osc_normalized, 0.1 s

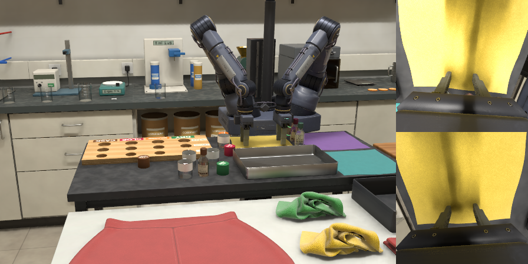R 359 -213 19, 0 0 -100, 100 -3 0, 51. L 363 -54 18, 0 0 -100, -100 2 0, 50. Base. Camera 2007 -649 550, -95 14 -28, 14 99 -1

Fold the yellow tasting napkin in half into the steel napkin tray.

[0.001, 0.000, -0.013, 0.000, 0.000, 0.000, 0.07, 0.000, 0.000, -0.013, 0.000, 0.000, 0.000, 0.10, 0.000, 0.000, 0.000]
